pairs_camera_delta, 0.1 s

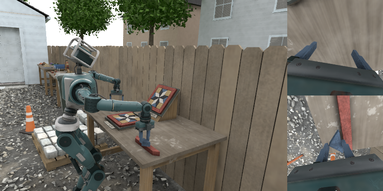R 5 270 1172, -3 97 23, 82 -10 56, 39. L -276 64 1967, -3 97 22, -100 -3 -1, 110. Base. Camera 623, 3 -97 -23

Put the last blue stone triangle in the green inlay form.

R: position x=-7 y=-16 z=+60 rotation rx=+0.4 ry=+0.4 rz=+0.5 grip=-6 | L: position x=+0 y=+0 z=+0 | base forward=+0 left=+0 turn_left=+0.0
